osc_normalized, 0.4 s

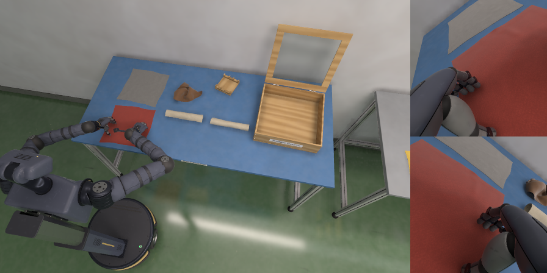R 570 -167 868, 2 11 -99, 100 -4 2, 76, tips 15 1 125, 21 93 125, 4 92 125, -12 93 122, -27 93 108. L 580 29 869, 2 -11 -99, -100 4 -2, 76, tips 15 -1 124, 21 -93 126, 4 -92 125, -13 -93 122, -28 -94 108. Base. Camera -156 -778 2341, 46 10 -88, 16 -99 -4

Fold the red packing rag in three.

[-0.001, 0.001, -0.033, 0.000, 0.000, 0.000, -0.59, 0.000, 0.000, 0.000, 0.000, 0.000, 0.000, 0.000, 0.000, 0.000, 0.000, 0.000, 0.000, 0.000, 0.000, 0.000, 0.002, -0.002, -0.027, 0.000, 0.000, 0.000, -0.59, 0.000, 0.000, 0.000, 0.000, 0.000, 0.000, 0.000, 0.000, 0.000, 0.000, 0.000, 0.000, 0.000, 0.000, 0.000, 0.000, 0.000, 0.000]
